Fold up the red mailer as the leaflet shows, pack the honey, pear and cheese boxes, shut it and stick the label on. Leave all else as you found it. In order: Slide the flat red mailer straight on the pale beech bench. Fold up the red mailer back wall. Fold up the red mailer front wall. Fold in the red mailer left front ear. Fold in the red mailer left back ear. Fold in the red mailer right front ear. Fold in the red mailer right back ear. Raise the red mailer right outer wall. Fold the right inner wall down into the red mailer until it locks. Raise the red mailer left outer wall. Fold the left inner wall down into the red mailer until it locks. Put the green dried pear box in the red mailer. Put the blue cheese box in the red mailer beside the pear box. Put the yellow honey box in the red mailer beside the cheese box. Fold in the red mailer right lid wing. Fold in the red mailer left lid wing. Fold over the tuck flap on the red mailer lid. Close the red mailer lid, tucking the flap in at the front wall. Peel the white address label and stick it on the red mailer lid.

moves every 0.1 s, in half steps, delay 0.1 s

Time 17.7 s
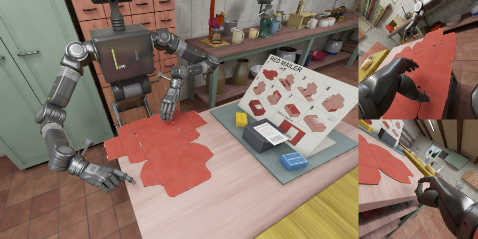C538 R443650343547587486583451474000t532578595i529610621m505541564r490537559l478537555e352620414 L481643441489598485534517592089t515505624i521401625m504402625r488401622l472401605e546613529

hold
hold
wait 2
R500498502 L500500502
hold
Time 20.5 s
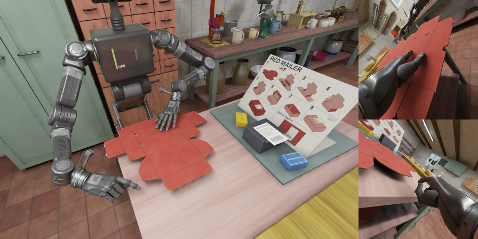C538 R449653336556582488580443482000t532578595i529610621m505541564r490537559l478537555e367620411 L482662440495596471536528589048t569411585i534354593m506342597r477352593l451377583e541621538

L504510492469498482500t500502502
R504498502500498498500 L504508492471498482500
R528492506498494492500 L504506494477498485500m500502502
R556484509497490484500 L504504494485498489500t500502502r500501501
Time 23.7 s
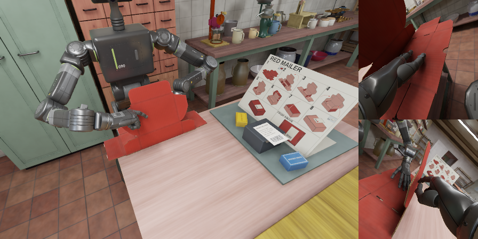C538 R453627393529593523574463557000t532578595i529611621m505541564r490537559l478537555e362611406 L481661442484598489534515593049t568412586i534354593m506342596r477351592l451378584e544617532

R513588511500524500500i501497501
R516568505500520500500 Lr499507509
R510546507498512500500 Lm500508510l500498497
R499528512 Lm500509510l500498496
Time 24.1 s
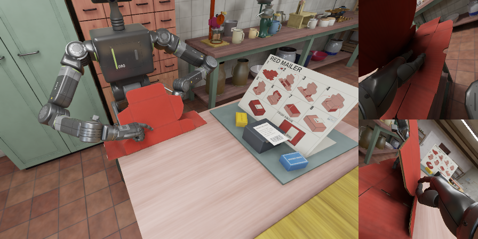C538 R455645396533593519581462544000t532578594i529610621m505541564r490537559l478537555e357620413 L480661442484598489534515593049t568412586i534354593m505342597r477351592l451378584e544617532

R495514510
R496510508t501499501 Lr500506507
Rt502498502 Ll499498497
Rt502498503 Lr500507507
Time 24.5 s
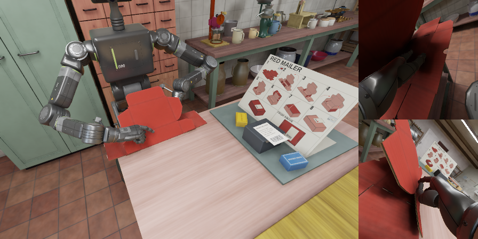C538 R455647397534592517582462542000t531580592i529610621m505541564r490537559l478537555e356622415 L480661442484598489534516593049t568412586i534354593m505343597r477352593l451378584e544617532

Lr500506506
R502498496t503497504 Lr499506505
R505480478498496504500 Lr499505504l500499499
R512470459496496506500t503496504i500497501 Lm500507509r499505504
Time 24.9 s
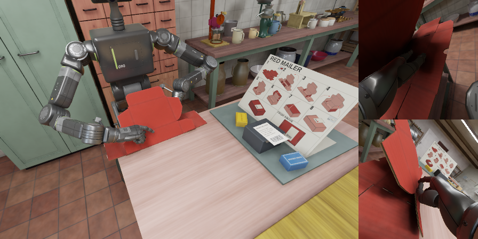C538 R455647396534593518582462542000t532580593i529610621m505541564r490537559l478537555e356622414 L480660441484598489534516593049t568412586i534354593m506344598r477352594l451377583e544617532

R521470447
R525482447i500501500 Lr500507508
R525494453e543480480 Lr500508509
R520502463t499500500i500502499e535484486
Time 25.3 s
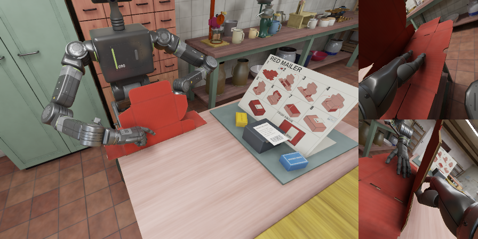C538 R459643387531594517582465545000t534576596i529608622m505541564r490537559l478537555e364617410 L480661442484598489534515593049t568412586i534354593m506342596r477352592l451376582e544617532

R516506473e529490492 Lm500509511r500508510
R511506479t499501499e522494495 Lr500508510
R509508480t499501498 Lr500508510
R491506475498500502500t499502498 L502498504508500496500r500507509
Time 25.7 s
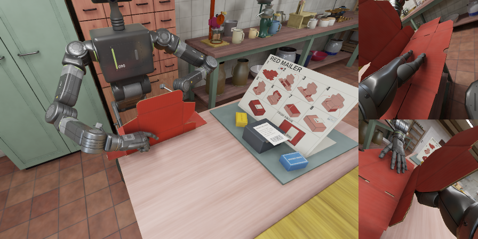C538 R462644381531594517582465545000t534576596i529610621m505541564r490537559l478537555e371615408 L481661442484598489534516593049t568412586i534354593m506343597r477352593l451376582e544617532

R462506464498502506500 L502468502502500494500
R437500454496504508500 L502452502496502494500
R425498454493504510500 L500456502494506496500m500502503r499500500
R422494455493504512500 L500472508496514500500m500494493r500495494
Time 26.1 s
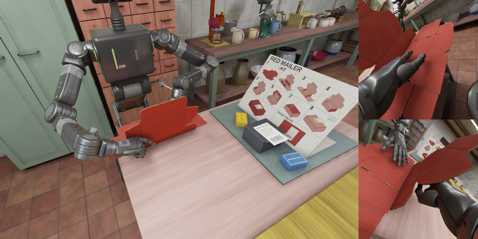C538 R456645374528595515584468544000t533578594i529610621m505541564r490537559l478537555e370613406 L481656442486598487535517592045t568412586i534354593m506350607r477359601l451376582e545616532

R421492453493504512500 L497484516500520504500m500493491r500494493
R424490460493504512500 L497490524502522506500
R427490474495506512500e456478497 L496492532502522506500r500498497
R432486498495506512500 L494494542500522508500m500497496
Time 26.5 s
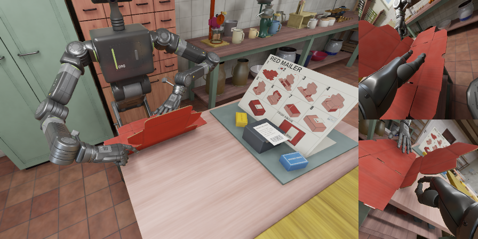C538 R440644364521597510587477543000t533578594i529610621m505541564r490537559l478537555e363609405 L481652444483598488545519587047t568412586i534354593m506346601r477353594l451376582e547611533

R434482524495508512500 L491494550500522508500
R439478551495508512500 L491498558502522508500
R440474575495508512500 L488498565502524506500
R454478571495506510500 L491498556502518506500
